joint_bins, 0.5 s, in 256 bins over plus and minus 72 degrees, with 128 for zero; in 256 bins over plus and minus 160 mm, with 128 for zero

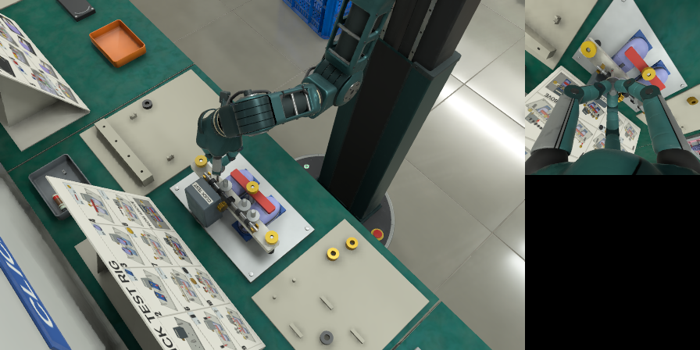R joints -3 6 113 -43 -101 -116, 427 -61 157, 6 -4 -100, -27 96 -6, 6, tips 0 -11 152, 10 6 152, -10 6 152. Torso joints 797. Base. Camera 732 405 1051, -35 -37 -86, -76 65 3

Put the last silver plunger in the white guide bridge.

128 128 126 128 128 129 0 128 128 128 128 128 128 128 128 128 128 128 128 128
